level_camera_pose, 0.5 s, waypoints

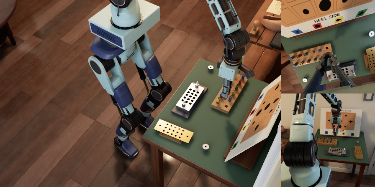R 283 1063 884, 1 100 0, -54 0 -84, 9. Base. Camera 1163, -5 76 64, 100 6 0
R571766471501600500446500416009 B500500500

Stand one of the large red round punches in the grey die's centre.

R543761481499600500446500416000
